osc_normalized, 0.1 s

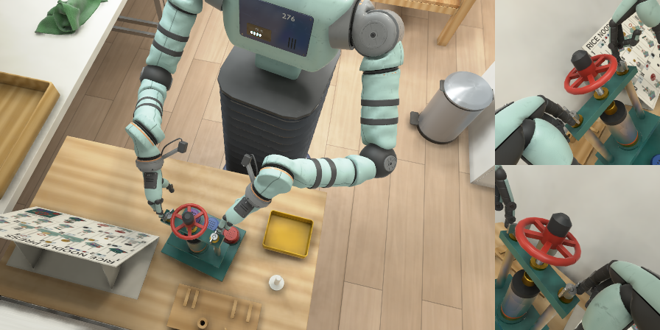R 528 -95 249, -1 22 -98, 97 25 5, 44, tips 13 -1 104, 11 74 106, 5 36 62. L 497 71 249, -1 -23 -97, -96 27 -5, 48, tips 13 1 105, 10 -83 104, 5 -36 63. Base. Camera 768 227 1164, -42 -17 -89, -41 91 1

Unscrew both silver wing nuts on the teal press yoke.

[-0.010, 0.039, -0.001, 0.056, 0.016, 0.000, -0.17, 0.000, 0.000, 0.000, 0.003, 0.006, -0.001, 0.000, 0.000, 0.000, 0.014, -0.038, 0.002, -0.058, 0.018, -0.002, -0.13, 0.000, 0.000, 0.000, 0.000, 0.000, 0.000, 0.000, 0.000, 0.000, 0.000, 0.000, 0.000]
